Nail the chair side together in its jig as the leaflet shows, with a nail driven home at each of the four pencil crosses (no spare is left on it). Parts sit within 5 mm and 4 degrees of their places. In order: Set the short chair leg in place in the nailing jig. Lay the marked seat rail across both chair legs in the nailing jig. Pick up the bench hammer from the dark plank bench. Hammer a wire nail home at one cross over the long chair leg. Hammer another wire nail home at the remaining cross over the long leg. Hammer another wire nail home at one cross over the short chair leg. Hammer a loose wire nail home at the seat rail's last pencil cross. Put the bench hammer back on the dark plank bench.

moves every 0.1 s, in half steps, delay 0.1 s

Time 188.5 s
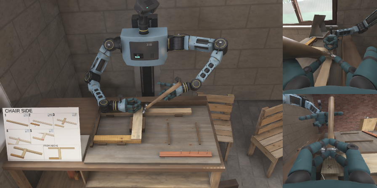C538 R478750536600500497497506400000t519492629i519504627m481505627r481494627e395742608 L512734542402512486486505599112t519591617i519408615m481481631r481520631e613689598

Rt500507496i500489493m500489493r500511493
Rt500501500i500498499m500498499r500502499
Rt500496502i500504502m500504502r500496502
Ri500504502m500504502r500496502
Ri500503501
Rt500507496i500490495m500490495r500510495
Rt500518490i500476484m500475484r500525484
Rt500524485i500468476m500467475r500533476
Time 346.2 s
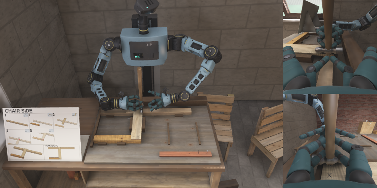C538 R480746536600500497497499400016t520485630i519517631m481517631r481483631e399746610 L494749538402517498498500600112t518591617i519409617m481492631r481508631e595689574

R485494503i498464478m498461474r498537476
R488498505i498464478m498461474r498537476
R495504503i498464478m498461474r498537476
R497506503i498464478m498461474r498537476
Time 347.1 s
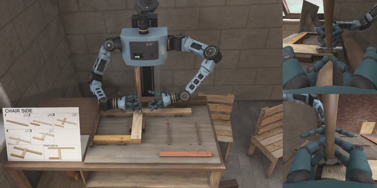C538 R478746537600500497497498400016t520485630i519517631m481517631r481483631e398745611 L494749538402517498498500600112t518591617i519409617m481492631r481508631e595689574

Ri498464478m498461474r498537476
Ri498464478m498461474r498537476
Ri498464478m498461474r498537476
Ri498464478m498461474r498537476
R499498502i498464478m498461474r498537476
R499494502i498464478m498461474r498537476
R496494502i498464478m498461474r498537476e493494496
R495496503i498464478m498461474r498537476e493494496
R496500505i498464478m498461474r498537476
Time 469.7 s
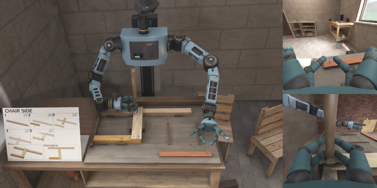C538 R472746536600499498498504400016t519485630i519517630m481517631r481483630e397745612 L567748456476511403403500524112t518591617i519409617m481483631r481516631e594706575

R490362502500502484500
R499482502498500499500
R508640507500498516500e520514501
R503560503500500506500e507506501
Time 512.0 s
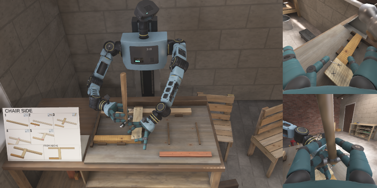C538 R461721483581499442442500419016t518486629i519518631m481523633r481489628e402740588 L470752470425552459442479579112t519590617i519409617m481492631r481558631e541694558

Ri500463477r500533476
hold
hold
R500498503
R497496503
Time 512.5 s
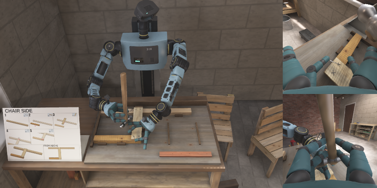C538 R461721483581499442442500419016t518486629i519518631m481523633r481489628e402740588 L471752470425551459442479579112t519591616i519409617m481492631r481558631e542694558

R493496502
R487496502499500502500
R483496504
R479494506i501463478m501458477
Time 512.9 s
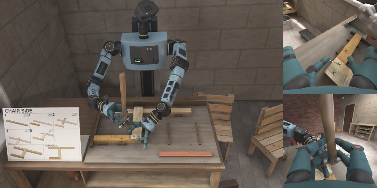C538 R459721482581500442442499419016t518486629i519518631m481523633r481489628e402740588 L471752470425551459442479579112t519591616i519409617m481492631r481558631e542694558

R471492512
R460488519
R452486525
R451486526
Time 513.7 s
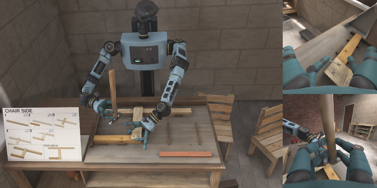C538 R446719488581500442442499419016t518486629i519518631m481523633r481489628e395740594 L471752470425552459442479579112t519591616i519409617m481492631r481558631e542694558

R502496504
hold
Ri501463478m501458477r501532476
hold
Ri501463478m501458477r501532475
R503496503i501463478m501458477r501533475
Ri501463478m501458477r501532475
Ri501463478m501458477r501532476
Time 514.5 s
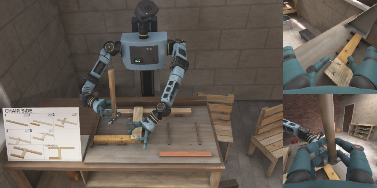C538 R446719488581500442442499419016t518486629i519518631m481524633r481490628e395740594 L471752470425552459442479579112t519591616i519409617m481492631r481558631e542694558

R503496503i501463479m501458478r501532476
Ri501463478m501458477r501532475
Ri501463478m502458477r501533475
Ri501463478m502458477r501533474
Ri502463478m502458477r501532475 L502500504
Ri502463478m502458477r501532475 L502506504
Ri502463478m502458477r501532475 L502510504
Ri502463478m502458477r501533475 L500514506
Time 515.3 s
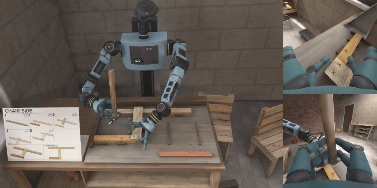C538 R446719488581500442442499419016t518486629i519518631m481524633r481490628e395740594 L471753470425552459442479579112t519591616i519409617m481492631r481558631e542695558

Ri502463478m502458477r501533475 L502512507
Ri502463478m502458477r501533475 L499508510
Ri502463478m502458477r501532475 L501502511
Ri502463479m502458478r502532475 L501498511
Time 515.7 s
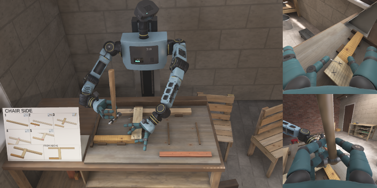C538 R446719488581500442442499419016t518486629i519518631m481524633r481490628e395740594 L470755471425551459442479579112t519591616i519409617m481492631r481558631e542696558

Ri502463479m502458478r502533475 L501498511
Ri502463479m502458478r502533475 L499498510
Ri502463479m502458478r502533474 L499496510
Ri502463479m502458478r502533474 L501494508
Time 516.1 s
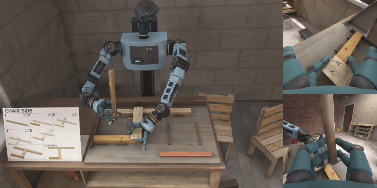C538 R446719488581500442442499419016t518486629i519519631m481524633r481490628e395740594 L470755472425552458442479579112t519591616i519409617m481492631r481558631e543695558

Ri502463479m502458478r502533474 L502492507
Ri502463479m502458478r502533474 L503492505
Ri502463479m502458478r502533474 L502492507
Ri502463479m502458478r502533474 L502492507
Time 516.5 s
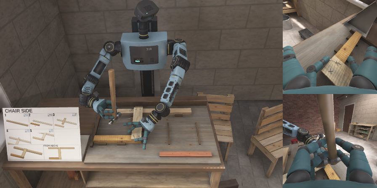C538 R446719488581500442442499419016t518486629i519519631m481524633r481490627e395740594 L470754472425552459442479579112t519591616i519409617m481492631r481558631e543693558

Ri502463479m502458478r502533474 L500492506
Ri502463479m502458478r502533474 L500492506
Ri502463479m502458478r502533474 L501492508
Ri502463479m502458478r502533474 L501492508
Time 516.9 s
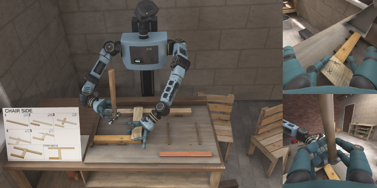C538 R446719488581500442442499419016t518486629i519519631m481524633r481490627e395740594 L469753473425552459442479579112t519591616i519409617m481492631r481558631e543692558

Ri502463479m502458478r502533474 L501494508
Ri502463479m502458478r502533474 L501496508
Ri502463479m502458478r502533474 L501496508
Ri502463479m502458478r502533474 L501496511
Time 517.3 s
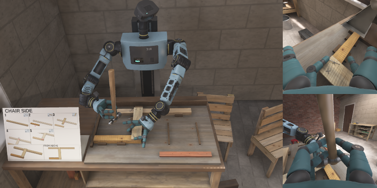C538 R446719488581500442442499419016t518486629i519519631m481524633r481490627e395740594 L469753474425552458442479579112t519591616i519409617m481492631r481558631e544691558

Ri502463478m502458478r502533473
Rt499524488i502463479m502458478r502533473 L501498508
Ri502463479m502458478r502533474
Ri502463479m503457478r502533474 L500498506
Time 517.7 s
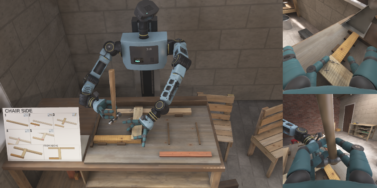C538 R446719488581500442442499419016t517486629i519519631m481524633r481490627e395740594 L469752475425551458442479579112t519591616i519409617m481492631r481558631e545690558

Ri502463478m503457477r502533473 Lm500500499
Ri502463479m503457478r502533473 Lm500501499
Ri502463479m503457478r502533473
Ri502463478m503457477r502533473
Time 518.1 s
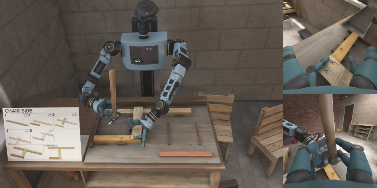C538 R446719488581500442442499419016t517486629i519519631m481524633r481491627e395740594 L469752475425552459442479579112t519591616i519409617m481492631r481558631e545690558

Ri502463478m502457477r502533473
R503496505t501523488i502462478m502457477r502533473 Lm500500501
R503492515500496500500i502463478m502457477r502533473 L502496504
R504488530500490500500i502463478m502457477r502533473 L503492505
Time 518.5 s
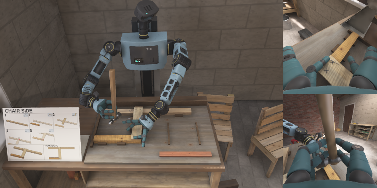C538 R446719488581500442442499419016t517487629i519519631m481524633r481491627e395740594 L469752475425552459442479579112t519591616i519409617m481492631r481558631e545690558

R504478556500482500500i502462478m502457477r502532474 L503486505
R507472585500472500500t500523488i502462478m502457477r502532474e471496525 L503482503
R508466604500466500500i502462478m503457477r502532474 L502484504
R507462614500462500500i502462478m503457477r502532474 L502488504
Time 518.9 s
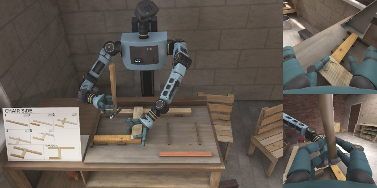C538 R447715499588500452452499412016t518487629i519519631m481524633r481491627e392740597 L469750475425551459442479579112t519591616i519409617m481492632r481558631e545689558

R503466613500462503500i502462478m503457477r502532474 L502492504
R494470608501464508500i502462478m503457477r502532474
R473482596504472520500i502462478m503457477r502532474
R451492585507480532500i503462478m503457477r502532474
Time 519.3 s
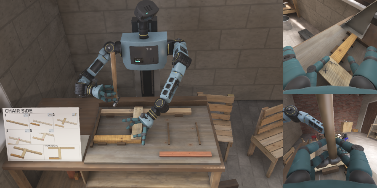C538 R446710518596503472472499404016t518487629i519519631m481524633r481491627e385739604 L469749475425552459442479579112t519591616i519409617m481492632r481558631e545688558

R432502573509488542500i503462478m503457477r502532474
R423508568509492548500i503462478m503457477r502532474
R417510566508494549500i503462478m503457477r502532474
R416512565508494552500i503462478m503457477r502532474e454430542
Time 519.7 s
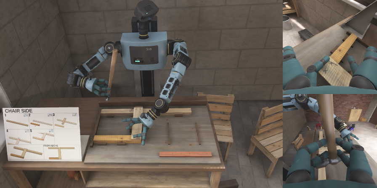C538 R432712533593532479479497402016t518487629i519519631m481525633r481491627e374728613 L469749475425552459442479579112t519591616i519409617m481492632r481558631e545688558

R417512563508494552500i503462478m503457477r502532474
R417512563508494552500i503462478m503457477r502532474
R418512564508494552500i503462478m503457477r502532474
R417512563510496553500i503462478m503457477r502532474
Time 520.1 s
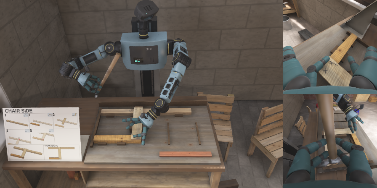C538 R419715542581556484483496402016t518487629i519519631m481525633r481491627e368718619 L469749475425552459442479579112t519591616i519409617m481492632r481558631e545688558

R416512565510496553500i503462478m503457477r502532474
R417512566510496553500i503462478m503457477r502532474
R417514566508494552500i503462478m503457477r502532474
R417514566508496552500i503462478m503457477r502532474e500362577
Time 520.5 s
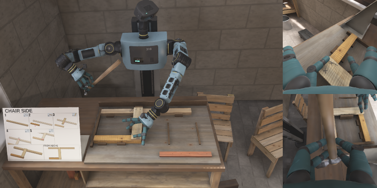C538 R403718553560580489486496401016t518487629i519519631m481525633r481491627e364706628 L469749475425552459442479579112t519591616i519409617m481492632r481558631e545688558

R419514567510496553500i503462478m503457477r502533473e513366574
R419512570508496552500i503462478m503457477r502533473
R419512567508496552500i503462478m503457477r502533473
R420514563508496552500i503462478m503457477r502533473
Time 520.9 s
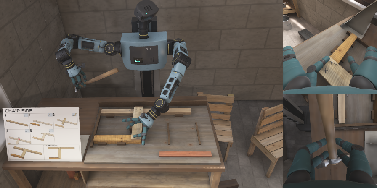C538 R388722564532595494490497401016t518487629i519519631m481525633r481491627e366684641 L469749475425551459442479579112t519591616i519409617m481492632r481558631e545688558

R426514558509500548500i503462478m503457477r502532474
R437512549510508540500i503462478m503457477r502532474
R456512530508522528500i503462478m503457477r502533473
R474512512504534517500i503462478m503457477r502533473
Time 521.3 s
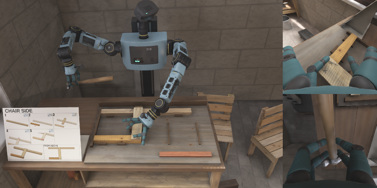C538 R373725574504600500486500401016t518487629i519519631m481524633r481491627e371673651 L469749475425552459442479579112t519591616i519409617m481492632r481558631e545688558

R487512500503544508500i503462478m503457477r502533473
R494510495502548504500i503462478m503457477r502533473
R497510495500552503500i503462478m503457477r502533473
R497508495499552502500i503462477m503457477r502533473
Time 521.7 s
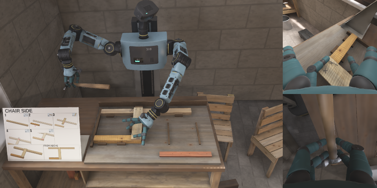C538 R371728573500600501459501409016t518487629i519519632m481525633r481491627e371671650 L469750475425552459442479579112t519591616i519409617m481492632r481558631e545688558

R498508493500552500500i503462478m503457477r502533473
R498508493500550500500i503462477m503457477r502533473
R498510493500550500500i503462478m503457477r502533473e500490487
R495512493499552502500i503462477m503457477r502533473
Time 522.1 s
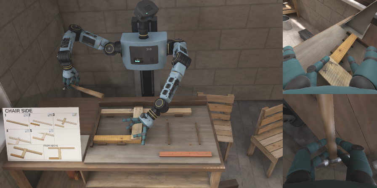C538 R370731571500600501432501427016t518487629i519519631m481525633r481491627e371670648 L469749475425552459442479579112t519591616i519409617m481492632r481558631e545688558

R495510493499552502500i503462478m503457477r502533473
R497510495499552502500i503462478m503457477r502533473
R498508493500550500500i503462478m503457477r502533473
R498510493500550500500i503462478m503457477r502533473
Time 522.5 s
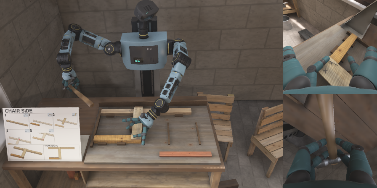C538 R369734570500600501412500452016t518487629i519519632m481525633r481491627e371669646 L469749475425552459442479579112t519591616i519409617m481492632r481558631e545688558

R498510493500550500500i503462477m503457477r502533473
R497510495499552502500i503462478m503457477r502533473
R497510495499552502500i503462477m503457477r502533473
R498510493497552500500i503462478m503457477r502533473
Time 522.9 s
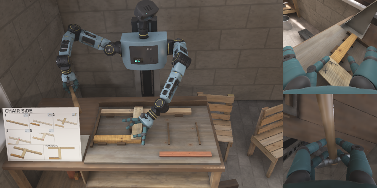C538 R368736568500600500402500483016t518487629i519519631m481525633r481491627e371668644 L469749475425552459442479579112t519591616i519409617m481492632r481558631e545688558

R498512493498550499500i503462477m503457477r502533473
R498514493500550500500i503462478m503457477r502533473e502494483
R500516494500550500500i503462477m503457477r502533473
R500514494500552500500i503462477m503457477r502533473
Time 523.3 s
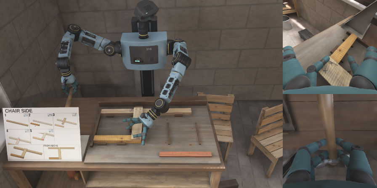C538 R367739567500600500401500510016t518487629i519519631m481525633r481491627e371668642 L469749475425552459442479579112t519591616i519409617m481492632r481558631e545688558

R500514494499552502500i503462478m503457477r502533473
R497514495499552502500i503462477m503457477r502532473
R497514495499550502500i503462478m503457477r502533473
R500514494500550500500i503462478m503457477r502533473
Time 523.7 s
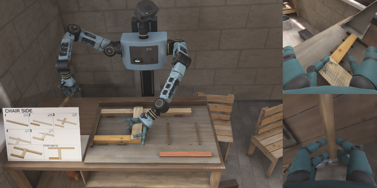C538 R366743565500600500409500541016t518487629i519519631m481525633r481491627e372667640 L469749475425552459442479579112t519591616i519409617m481492632r481558631e545688558

R500514494500550500500i503462477m503457477r502533473
R500514494498552499500i503462477m503457477r503532473
R498514493497552500500i503462477m503457477r503532473e503494481
R498514493499552502500i503462477m503457477r503532473e508484475
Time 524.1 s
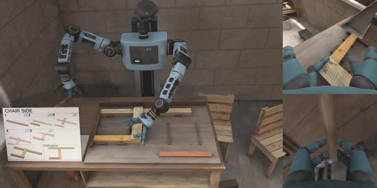C538 R366747563501600499429501571016t518487629i519519631m481525633r481491627e372667637 L469749475425552459442479579112t519591616i519409617m481492632r481558631e545688558

R498514493500550500500i503462477m503457477r503532473e509482474
R500514494500550500500i503462477m503457477r503532473
R498516496500548500500i503462478m503457478r503532474
R500520497499544502500i503462477m503457477r503532473
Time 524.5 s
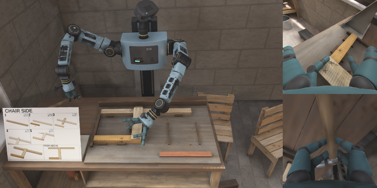C538 R365750562500600500455500589016t518487629i519519631m481525633r481491627e373664632 L469749475425552459442479579112t519591616i519409617m481492632r481558631e545688558

R500530497499532502500i503462477m503457477r503533473
R501538498500520500500i503462477m503457477r503532473
R502534501500510500500i503462477m503457477r503532473
R503526503i503462477m503457477r503532473
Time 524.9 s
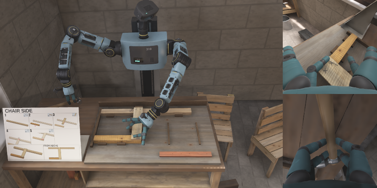C538 R365756561500600500469500595016t518487629i519519631m481525633r481491627e372665630 L469749475425552459442479579112t519591616i519409617m481492632r481558631e545688558

R503512503i503462477m503457477r503533473
R503502503i503462477m503457477r503533473
Ri503462477m503457477r503532473
Ri503462477m503457477r503532473
Ri503462477m503457477r503532473
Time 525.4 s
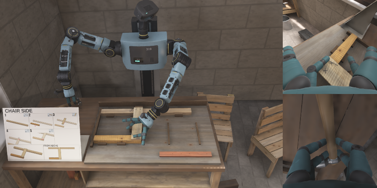C538 R364759561500600500470500595016t518487629i519519631m481525633r481491627e372667629 L469749475425552459442479579112t519591616i519409617m481492632r481558631e545688558

Ri503462477m503457477r503533473
R503500503i503462477m503457477r503533473
R503506503i503462477m503457477r503532473
R503516503i503462477m504457477r503532473
R502524501i503462477m504457477r503532473
R502530501i503462477m504457477r503533473
